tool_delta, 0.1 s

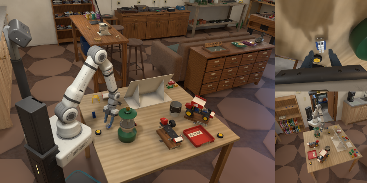R -170 1088 1247, -19 94 -29, 84 0 -55, 44. Base. Camera 1148, 3 54 84, 100 -5 0

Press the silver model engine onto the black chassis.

R510501526499501499500 B500500500
